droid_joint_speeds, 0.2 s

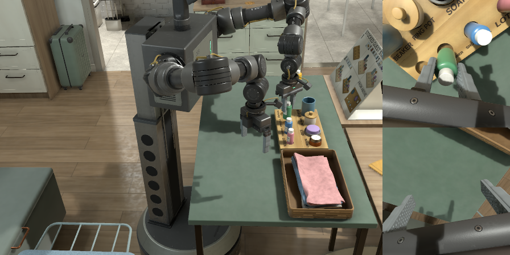R joints 123 39 -117 132 -69 15 127, 411 -259 193, 0 0 -100, 80 -60 0, 110. L joints 105 18 -112 115 -68 6 149, 458 130 108, 0 0 -100, -59 -81 0, 34. Torso joints 727. Base. Camera 696 -1444 1081, -34 76 -56, 93 37 -6

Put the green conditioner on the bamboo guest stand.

[0.01, 0.00, 0.00, 0.00, 0.00, 0.01, 0.00, 0.00, 0.03, -0.03, -0.13, -0.01, 0.13, -0.02, 0.00, 0.71, -0.003, 0.000, 0.000, 0.00]
